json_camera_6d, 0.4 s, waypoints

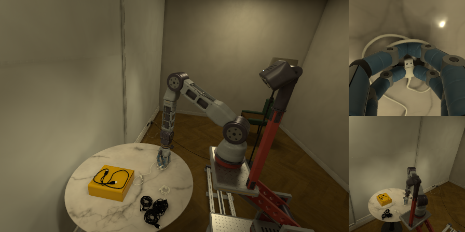R -85 360 1226, -14 93 35, 75 33 -58, 0, tips 18 -5 146, 18 6 145, -18 16 146, -18 -9 146. Base. Camera 835, 9 -91 -39
{"arm": {"position": [-0.085, 0.360, 1.226], "rotation": [0.651, -0.180, 0.737, 0.746, 0.327, -0.580], "gripper": 0.000, "thumb": [0.018, -0.005, 0.146], "index": [0.018, 0.006, 0.145], "middle": [-0.018, 0.016, 0.146], "ring": [-0.018, -0.009, 0.146]}, "base": [0.000, 0.000, 0.000]}

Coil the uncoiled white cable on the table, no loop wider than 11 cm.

{"arm": {"position": [-0.084, 0.363, 1.223], "rotation": [0.990, 0.143, 0.019, -0.034, 0.360, -0.932], "gripper": 0.000, "thumb": [0.018, 0.000, 0.144], "index": [0.018, 0.000, 0.142], "middle": [-0.018, 0.007, 0.143], "ring": [-0.018, -0.003, 0.143]}, "base": [0.000, 0.000, 0.000]}
